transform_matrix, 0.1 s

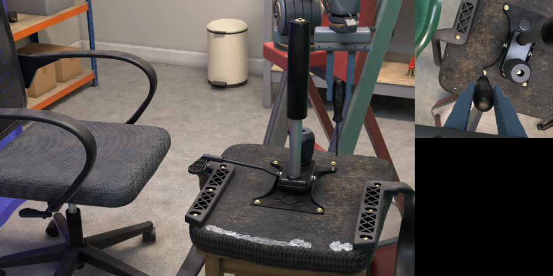R 254 486 840, 0 1 -100, 87 -49 0, 33. Camera 1140 1846 1443, -34 -85 -41, -93 38 -2
matrix: 0.491 0.871 0.003 0.254 0.871 -0.491 0.013 0.486 0.013 -0.004 -1.000 0.840; gripper: 0.033

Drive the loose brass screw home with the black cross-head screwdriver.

matrix: 0.499 0.867 0.003 0.257 0.867 -0.499 0.013 0.477 0.013 -0.004 -1.000 0.827; gripper: 0.023
